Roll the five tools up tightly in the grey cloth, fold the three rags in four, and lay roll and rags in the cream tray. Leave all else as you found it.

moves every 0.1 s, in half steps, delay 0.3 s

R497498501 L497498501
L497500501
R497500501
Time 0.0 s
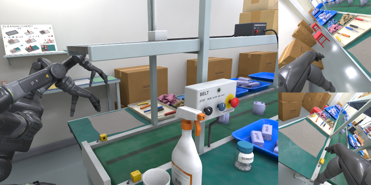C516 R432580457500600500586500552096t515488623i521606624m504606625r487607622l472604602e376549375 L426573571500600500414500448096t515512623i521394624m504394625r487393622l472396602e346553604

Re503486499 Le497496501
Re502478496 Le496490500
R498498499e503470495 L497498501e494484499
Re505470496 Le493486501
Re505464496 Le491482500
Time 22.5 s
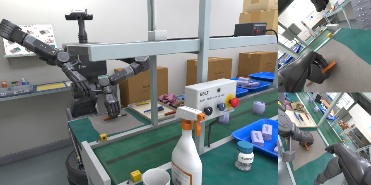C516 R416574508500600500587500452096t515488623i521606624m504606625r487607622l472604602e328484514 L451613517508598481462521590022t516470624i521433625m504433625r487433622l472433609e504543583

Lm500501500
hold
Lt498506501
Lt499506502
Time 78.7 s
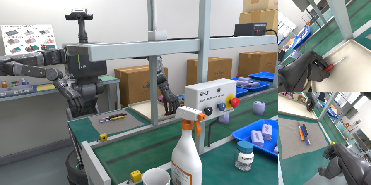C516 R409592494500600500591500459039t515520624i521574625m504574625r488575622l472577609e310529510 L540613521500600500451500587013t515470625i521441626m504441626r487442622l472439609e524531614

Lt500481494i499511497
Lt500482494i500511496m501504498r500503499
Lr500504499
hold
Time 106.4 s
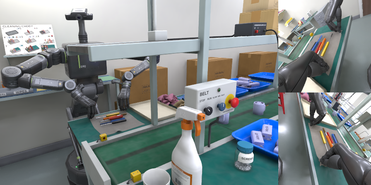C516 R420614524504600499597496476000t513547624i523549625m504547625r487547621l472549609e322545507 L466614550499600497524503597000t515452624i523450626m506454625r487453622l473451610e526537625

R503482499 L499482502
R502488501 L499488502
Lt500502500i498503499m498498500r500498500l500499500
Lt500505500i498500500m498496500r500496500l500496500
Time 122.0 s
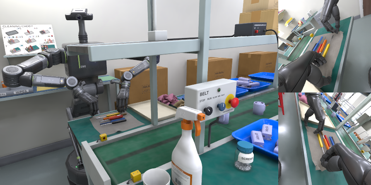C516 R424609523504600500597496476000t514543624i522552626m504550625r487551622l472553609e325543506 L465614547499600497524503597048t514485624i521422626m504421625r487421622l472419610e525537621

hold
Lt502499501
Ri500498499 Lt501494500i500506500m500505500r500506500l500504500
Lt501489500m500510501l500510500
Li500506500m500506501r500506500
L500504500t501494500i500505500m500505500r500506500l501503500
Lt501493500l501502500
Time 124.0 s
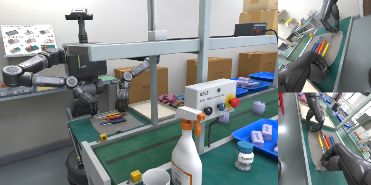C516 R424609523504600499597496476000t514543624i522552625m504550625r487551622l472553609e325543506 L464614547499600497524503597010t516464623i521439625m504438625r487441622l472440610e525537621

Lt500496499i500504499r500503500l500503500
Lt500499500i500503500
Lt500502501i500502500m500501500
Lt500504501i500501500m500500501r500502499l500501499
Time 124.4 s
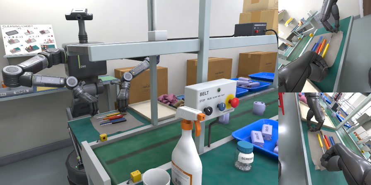C516 R424609523504600500597496476000t514543624i522552625m504550625r487551622l472553609e325543506 L464614547499600497524503597000t516457621i521443624m504443624r487444622l472443610e525537621

Lt500504501l500502500
Lt500498499i500502499m500502500
Lt501491497i500505498m500503499l500501500
L499498502t501489496i500506498
Rt500503498 Lt501491497
L499496502m501502499
Li499507498r500501500
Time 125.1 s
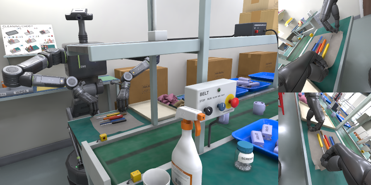C516 R424609523504600500597496476000t514543624i522552625m504550625r487551622l472553609e325543506 L464614547499600497524503597000t516459622i521445624m504445624r487447621l472446609e525537621

Lt501492497m500502500l500501500
L500496500
Lt501491497m500502500r500501500
Rt501503499 Li500508498l500501500
Lm500502499r500501500
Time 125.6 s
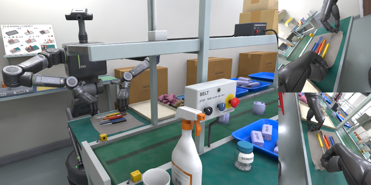C516 R424609523504600500597496476000t514543623i522552625m504550625r487551622l472553609e325543506 L464614547499600497524503597000t515458622i521444625m504447624r487448621l472446609e525537621

L499498502r500501500
Lt501492497r500502500l500501500
Lt501494498i499506498m500501500
Lt501496499i499505498
Lt501497499
L499494502t501498500i500504499
L499490502t501499500i500503499
L499488502
L499490502t500500501l501501500e503488499
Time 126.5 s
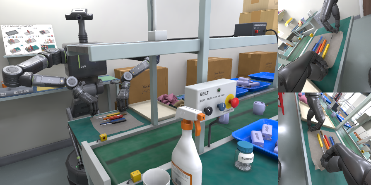C516 R424609523504600500597496476000t514543623i522552625m504550625r487551622l472553609e325543506 L464614547499600497524503597000t515458622i521445625m504447624r487451621l472448609e525537621

Lt500501501i500502500m500500501
L499496502t500501501
Lr500501500l500501500
Lm500501500r500502500l500502500
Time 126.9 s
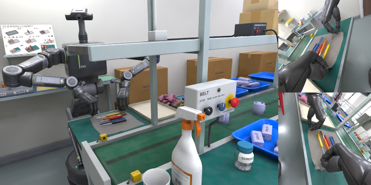C516 R424609523504600500597496476000t514543623i522552625m504550625r487551622l472553609e325543506 L464612547499600497524503597000t515460624i521446625m504448624r487451621l473449609e526535621

Li500502500
L500494500
L500490500
L499484502m500501500
L499484502
L499486502
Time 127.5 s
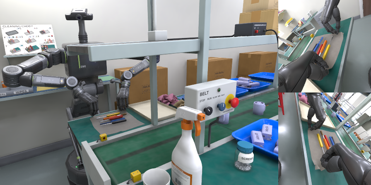C516 R424609523504600500597496476000t514543623i522552625m504550625r487551622l472553609e325543506 L465612547499600497524503597000t515461624i521447626m504448625r487453621l473451609e526535621

hold
hold
hold
R498504508500490500500
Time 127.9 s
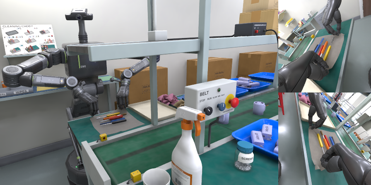C516 R424609523504600500597496476000t514543623i522552625m504550625r487551622l472553609e325543506 L464609547499600497524503597000t515461624i521447626m504449625r487453621l473451609e526533621

R496510516500482500500t500496501i500505501m500506500r500507501l499506501
Rt500484501i501514501m500514500r500515501l500512501
Rt500477501i500520501m500520502r500519500l500517500e501492498
Ri499517500m500513500r501513499l501516499
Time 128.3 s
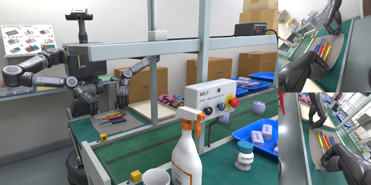C516 R424610524503600500598497480000t514543623i522552625m504550625r487551622l472553609e325543506 L464609547499600497524503597000t515461624i521447626m504449625r487453621l473451609e526533621

R499498502i499511499m500511500r500509499
Ri499504499r500506500l501507499
Rt501499500
Rr500502500
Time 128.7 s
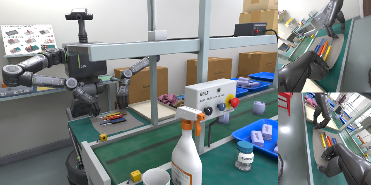C516 R424610525503600500599497484034t514521624i522572626m504569626r488570622l472572610e325542506 L464609547499600497524503597000t515461624i521447626m504449625r487453621l473451609e526533621

hold
hold
hold
hold
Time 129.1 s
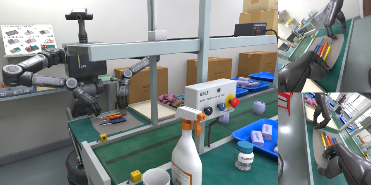C516 R424610525504600500599497484039t515520624i521574625m504574626r487574622l473577609e325542506 L464609547499600497524503597000t515461624i521447626m504449625r487453621l473451609e526533621

hold
hold
hold
hold
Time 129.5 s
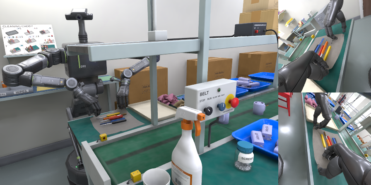C516 R424610525504600500599497484039t515520624i521574625m504574626r487574622l473577609e325542506 L464609547499600497524503597000t515461624i521447626m504449625r487453621l473451609e526533621

R499506502500498500500
R499514502
R499520502
R499518502
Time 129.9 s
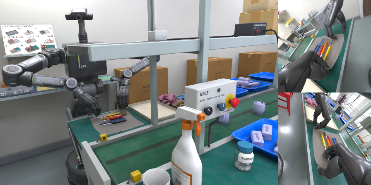C516 R424610525504600500599496484039t515520624i521574625m504574626r487574622l473577609e325542506 L464609547499600497524503597000t515461624i521447626m504449625r487453621l473451609e526533621

R499510502
hold
hold
Rt500503500i500497500m500496500r500497500l500496500
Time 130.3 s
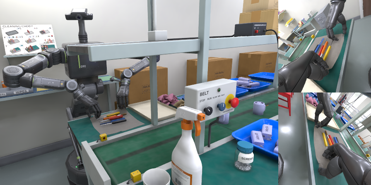C516 R424614525504600500599496485040t515519624i521574625m504574626r488574622l473577609e325544506 L464609547499600497524503597000t515461624i521447626m504449625r487453621l473451609e526533621

Rt500505500i500495500m500494500r500495500l500494500
Ri500495500m500494500r500495500l500494500
Rt500505500i500495500m500494500r500495500l500495500
Rt500506500i500495500m500494500r500495500l500495500
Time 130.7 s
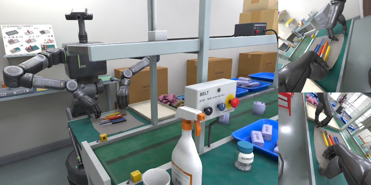C516 R424614525503600500599497485038t515520624i521573625m504572626r488573622l473575609e326544506 L464609547499600497524503597000t515461624i521447626m504449625r487453621l473451609e526533621

Ri500495500m500494500r500495500l500495500
Rt500507500i500495500m500494500r500495500l500495500
Rt500507500i500495500m500494500r500495500l500495500
Rt500508500i500494500m500494500r500495500l500496500
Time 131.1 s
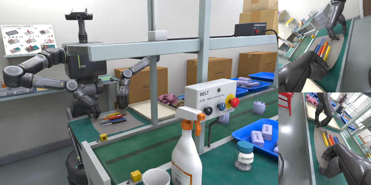C516 R423614525503600500599497485029t515521625i521566626m504564626r488566622l473568609e326544506 L464609547499600497524503597000t515461624i521447626m504449625r487453621l473451609e526533621

Rt500508499i500494500r500495500l500496500
Rt501509499i500495500r500495500l500496500
Rt501509499
hold
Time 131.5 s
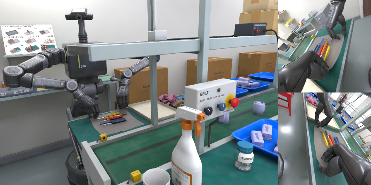C516 R423614525503600500599497485018t514525625i521559626m504557626r488560622l472562609e326544506 L464609547499600497524503597000t515461624i521447626m504449625r487453621l473451609e526533621

Rt500507500
Rt500505499i500497499m500498499r500497500l500497500
Rt501511497i500493498m500496498r500492500l500492500
Rt501515495i499491497m500494498r500492500l500492500
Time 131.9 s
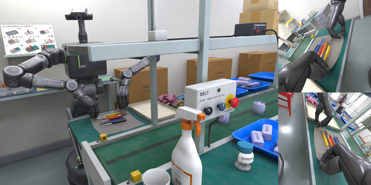C516 R423614525503600500599497485008t515532625i521556626m504556626r488556622l472558609e326544506 L464609547499600497524503597000t515461624i521447626m504449625r487453621l473451609e526533621

Rt501509497i499495499m500496499
Rt501505498i500497499m500498500
Rt501504499i500497499r500499500l500499500
Rt500502499i500498499
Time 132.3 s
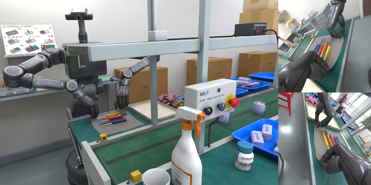C516 R423614525503600500599497485000t515538624i521552625m504552624r487549622l472551609e326544506 L464609547499600497524503597000t515461624i521447626m504449625r487453621l473451609e526533621

Rt500501500i500499500m500500501
hold
Rt500500501
R499498502
hold
R500498500m500499500
Ri500498500
hold
R499498502t500501500
hold
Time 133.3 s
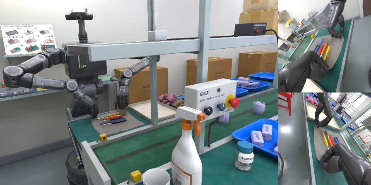C516 R424614525503600500599497485000t515538624i521552625m504550626r487547622l472549609e326544506 L464609547499600497524503597000t515461624i521447626m504449625r487453621l473451609e526533621

hold
R500494500m500499500
R500488500
R501484498i500498499
R501484498
R501486498
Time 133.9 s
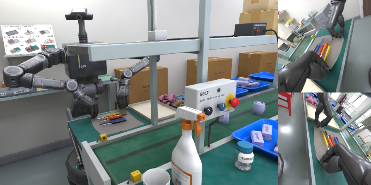C516 R424613525503600500599497485000t515537625i521551626m504550626r487547622l472549609e325544506 L464609547499600497524503597000t515461624i521447626m504449625r487453621l473451609e526533621

R500486500
R501486498
R501486498
hold
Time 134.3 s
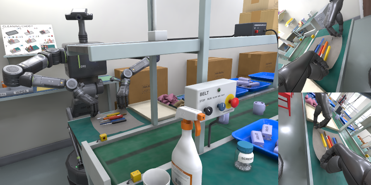C516 R424611524503600500599497485000t515537625i522551625m504550626r487547622l472549609e325542506 L464609547499600497524503597000t515461624i521447626m504449625r487453621l473451609e526533621

hold
hold
R500494500 L501494498
R502490496 L502490496
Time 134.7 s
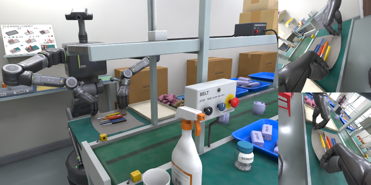C516 R424609524503600500599497485000t515537625i522551625m504550626r487547622l472549609e325541505 L464609547499600497524503597000t515461624i521447626m504449625r487453621l473451609e526533621

R505484491 L504484493
R507482490 L505482489
R508480488 L506482488
R508484488 L507482486
R507486486 L507486486
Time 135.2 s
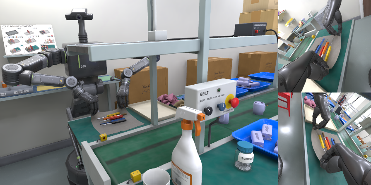C516 R425607522503600500599497485000t515537625i522551625m504550626r487547622l472549609e326540505 L465607545499600497524503597000t515461624i521447626m504449625r487453621l473451609e526531621

R509490487 L507490486
R509492487 L507492486
R509494487 L510494485
R508494484 L509494487
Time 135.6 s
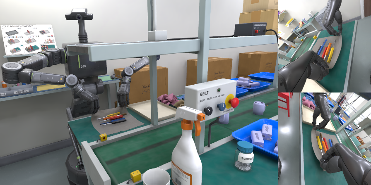C516 R427604520503600500599497485000t515537625i522551625m504550626r487547622l472549609e327538504 L467604542499600497524503597000t515461624i521447626m504449625r487453621l473451609e526529619

R508494484 L509494487
R507494486 L509494487
R506496488e509490496 L507496486
R507498490 L505498489e498490490
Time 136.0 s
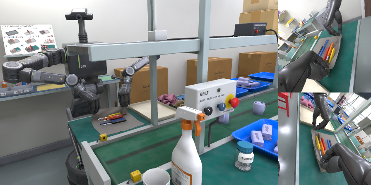C516 R429603517503600500599497485000t515537625i522551625m504550626r487547622l472549609e328537504 L469604539499600497524503597000t515461624i521447626m504449625r487453621l473451609e526528618

R507498490 L505498491
R505496489 L505496491
R505498491 L506496492
R505498491 L507498490
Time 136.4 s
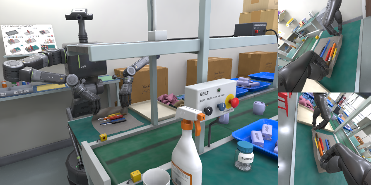C516 R430603514503600500599497485000t515537625i522551625m504550626r487547622l472549609e330535503 L470603537499600497524503597000t515461624i521447626m504449625r487453621l473451609e525526616

R506498492 L506498492
R506496492 L505498491
R506496492 L505498491
R505496491 L505496491
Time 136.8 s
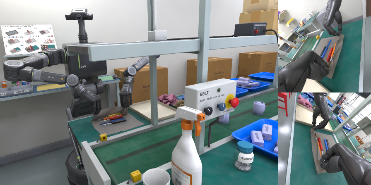C516 R431603512503600500599497485000t515537625i522551625m504550626r487547622l472549609e331535503 L472603534499600497524503597000t515461624i521447626m504449625r487453621l473451609e525526615

R505496491 L505496491
R505494491 L505494491
R505494491 L505494494
R504494493 L505494494
